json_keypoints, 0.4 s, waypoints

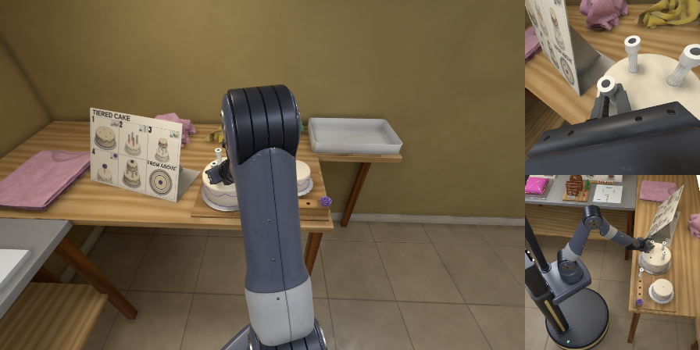R 602 -184 142, 81 -3 -59, -4 -100 0, 15. Base. Camera 5 99 693, 57 -48 -66, -64 -77 0
{"arm": {"points": [504.9, -180.6, 212.3, 602.4, -166.5, 141.5, 601.1, -201.8, 141.5]}, "base": [0.0, 0.0, 0.000]}

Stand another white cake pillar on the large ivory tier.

{"arm": {"points": [505.6, -179.6, 211.8, 603.6, -157.9, 141.0, 601.2, -210.2, 141.0]}, "base": [-0.1, 0.1, 0.000]}
